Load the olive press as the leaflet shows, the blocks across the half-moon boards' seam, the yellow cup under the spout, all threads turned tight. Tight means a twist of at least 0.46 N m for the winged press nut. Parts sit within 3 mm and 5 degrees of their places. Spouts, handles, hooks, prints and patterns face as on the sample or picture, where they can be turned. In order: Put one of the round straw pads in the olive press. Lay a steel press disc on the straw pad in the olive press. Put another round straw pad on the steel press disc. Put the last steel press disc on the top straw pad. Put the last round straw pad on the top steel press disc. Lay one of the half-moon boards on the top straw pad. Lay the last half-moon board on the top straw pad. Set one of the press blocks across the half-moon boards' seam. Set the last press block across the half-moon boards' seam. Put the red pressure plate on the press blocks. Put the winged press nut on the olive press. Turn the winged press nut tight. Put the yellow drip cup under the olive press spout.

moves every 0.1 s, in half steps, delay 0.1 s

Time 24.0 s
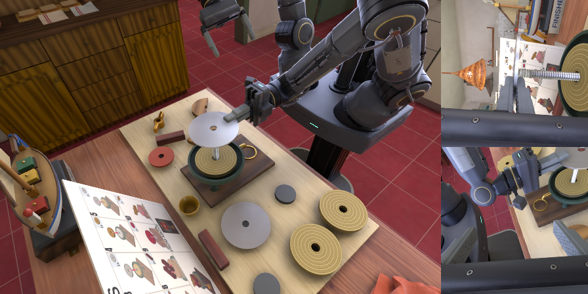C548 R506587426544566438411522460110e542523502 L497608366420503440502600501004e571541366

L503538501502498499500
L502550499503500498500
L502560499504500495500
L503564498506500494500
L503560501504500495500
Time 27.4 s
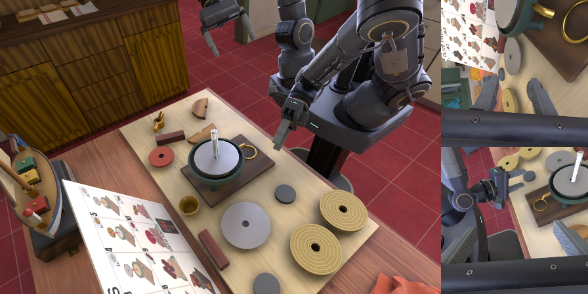C548 R506587426544566438411522460110e542523502 L535632364455543422520590539044e570542366

L624536453507446496500e491526470
L615534457505450497500
L602532463505454497500
L576524474505466497500
L550514485503478498500
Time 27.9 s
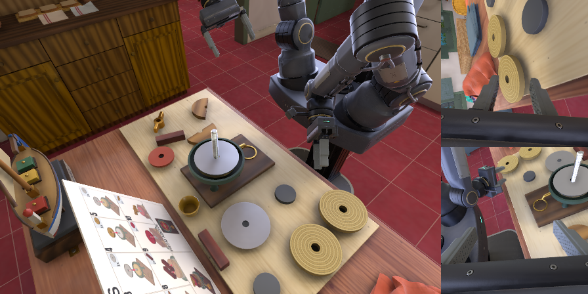C548 R506587426544566438411522460110e542523502 L566641352495549413502587549044e568549359

L525506494
L508502497500496500500
hold
hold
L503502493
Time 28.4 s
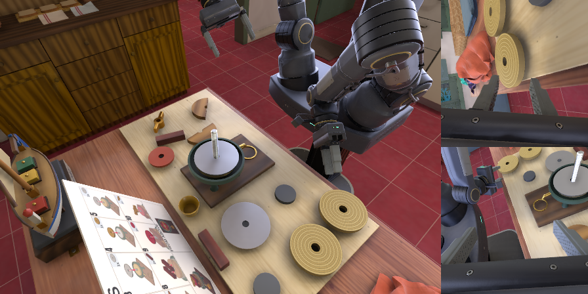C548 R506587426544566438411522460110e542523502 L572644350505550414498587550044e569550356

L504508483
L505516471
L505522459
L504524457
L503520463e514516470
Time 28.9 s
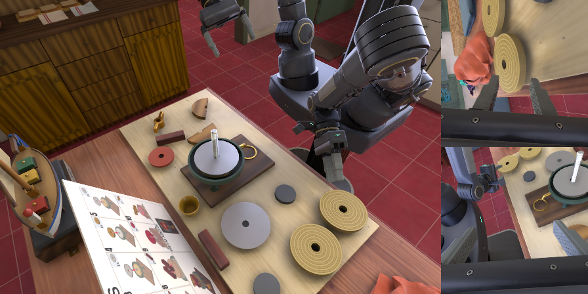C548 R506587426544566438411522460110e542523502 L573647344505550414498587550044e570552352

L504514472
L503508479
L501502487
L501502487
L502502492498500501460
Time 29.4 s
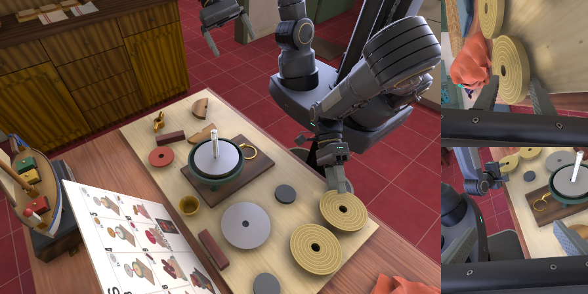C548 R506587426544566438411522460110e542523502 L573650337504550414498586550043e573554348

L503502493498500501460
L502502496498500501460
hold
hold
L503500501500500500472
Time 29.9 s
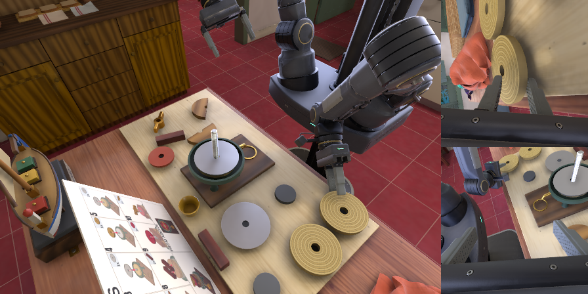C548 R505587426544566438411522460110e542523502 L573650336504550413497587550028e573554347

hold
hold
hold
hold
L501494502
L502488503500500500500
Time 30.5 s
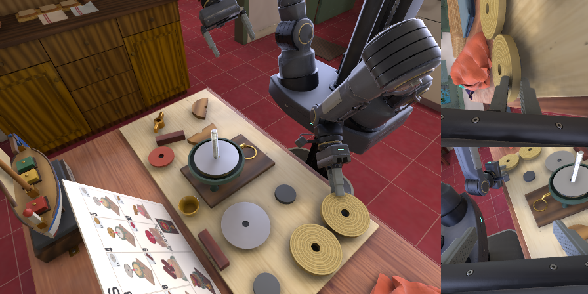C548 R506587426544566438411522460110e542523502 L573650336504549413497587549016e573555347

L502474503496500500500
L501462506492500498500
L498448508487500499500
L493438511481502500500
L476432518479510501500
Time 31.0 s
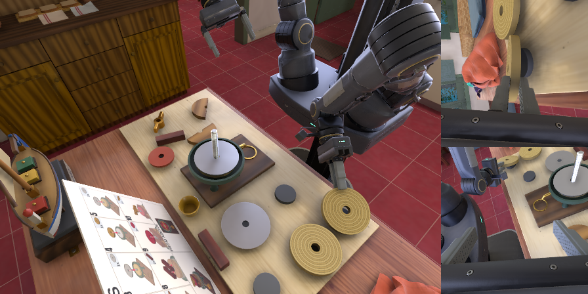C548 R506587426544566438411522460110e543523502 L573642337505544410498590544013e575549351

L454428524479520504500e500460552
L429428530483528506500e508454561
L409430536485536507500
L399430539485540507500
L396430541485542507500
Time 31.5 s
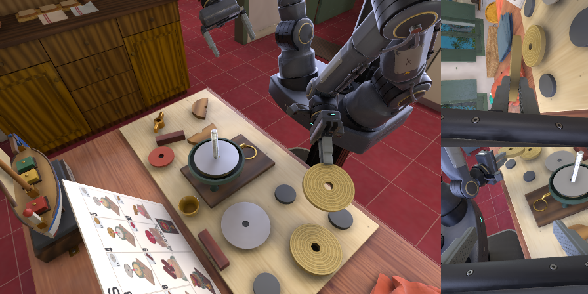C548 R506587426544566438411522460110e542523502 L558624344484529406502596529013e577538364

L397430543487542506500
L399432542487540506500
L397436543485542507500
L400450544488540507500
L403470544488538507500
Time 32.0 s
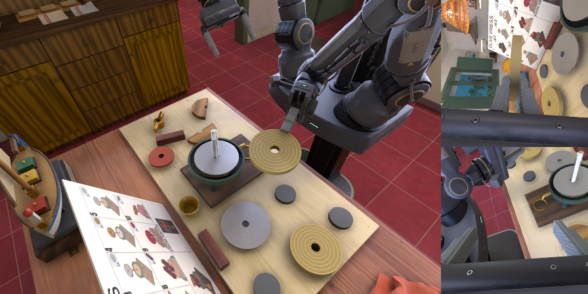C548 R506587426544566438411522460110e542523502 L529606355449516416505599515013e584531370

L407490544489536505500
L412504541489534505500
L425510535492528505500
L445510525495520503500
L467506516497514502500
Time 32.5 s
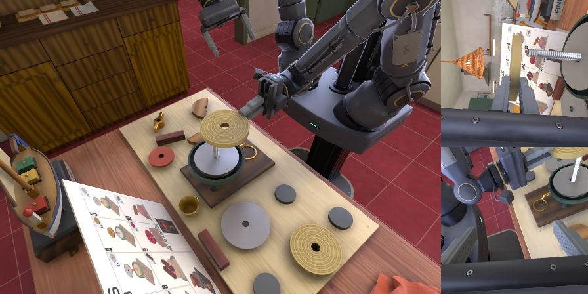C548 R505587426544566438411522460110e542523502 L505603366425505435503600504013e577535372

L488502507
hold
hold
L503500498
hold
L503502498
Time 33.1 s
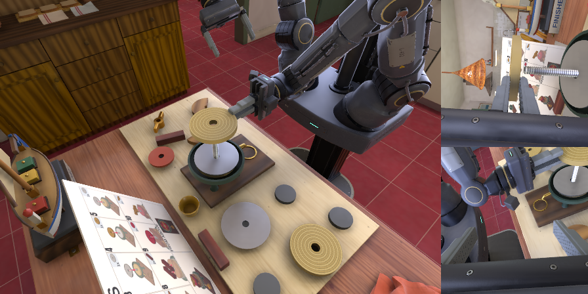C548 R506587426544566438411522460110e543523502 L500604368421504439503600502013e575536372

L504506500502500499500
L504508500
L502510499502500499500
L502514499
L502522499
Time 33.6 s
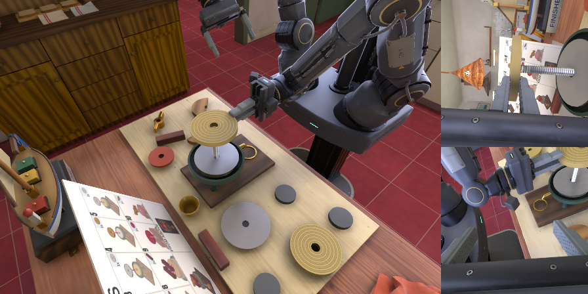C548 R506587426544566438411522460110e542523502 L500606368421505439504600504013e574537371

L503536501501500497500
L502550499502500496500
L502562499502500496500
L502566499504500495500
L502562499
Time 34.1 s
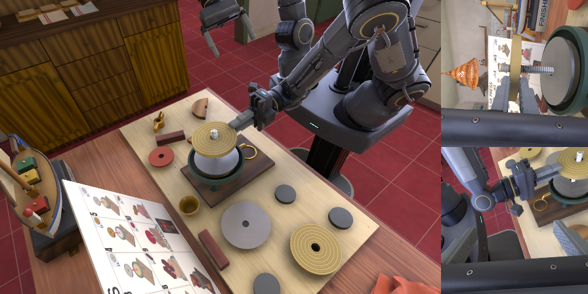C548 R506587426544566438411522460110e542523502 L500617368421509440507600505013e565544371

L502548499503500498500
L503534501
L503516501500500500510
L503506501
L502500499500500500500
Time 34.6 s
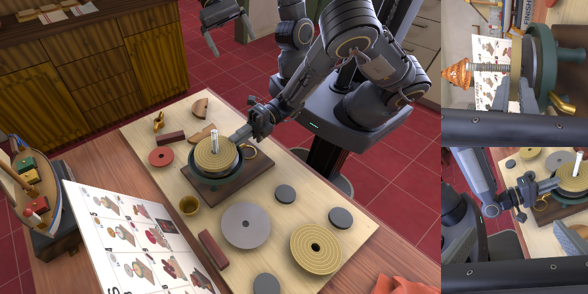C548 R506587426544566438411522460110e543523502 L500629368421512440509599507013e558552371

hold
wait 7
L504500500
hold
hold
L502500499504500495500
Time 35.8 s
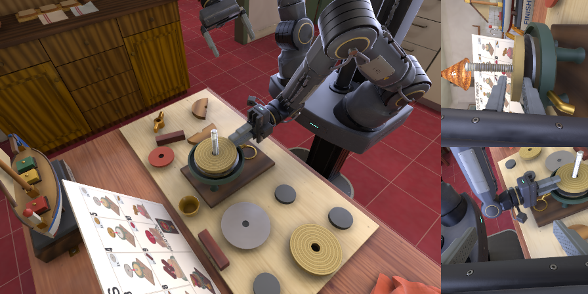C548 R505587426544566438411522460110e542523502 L500629368421512440509599507022e558552371

L503500501509500488500
L506502501515500479500
L507502503520500476500
L510500505518500477500
L514496510513500483500
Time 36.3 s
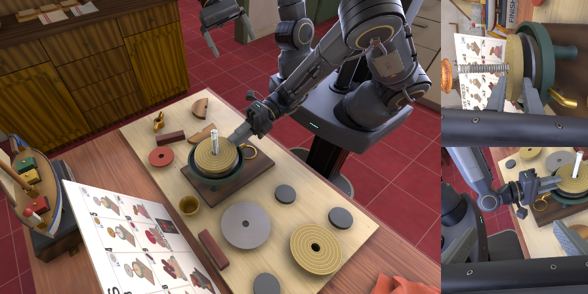C548 R505587426544566438411522460110e542523502 L500630368424530442524595519022e565546368

L522486517508500490500
L529476517
L535478504503496498500
L539490483506490494513
L541512453509484492500
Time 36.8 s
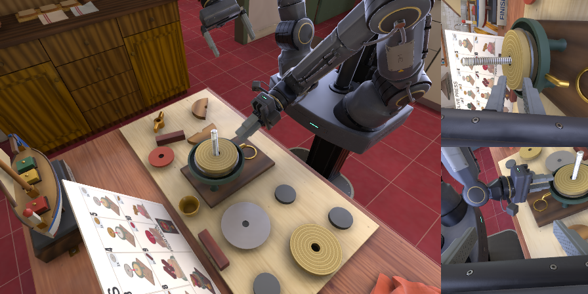C548 R506587426544566438411522460110e542523502 L507626370428539443530592525023e573539368

L542534427511480488500
L542548408513478487500
L540552402515476486500
L539552407515476486500e518518453
L534546422511478488500e515518460
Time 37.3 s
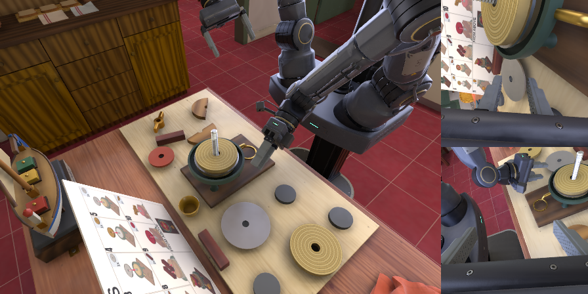C548 R506587426544566438411522460110e542523502 L518637348445554436534584542036e580539359

L526534444509484492500e510514475
L517518466504492495500
L508506486502496499500
hold
L503498501500500500500
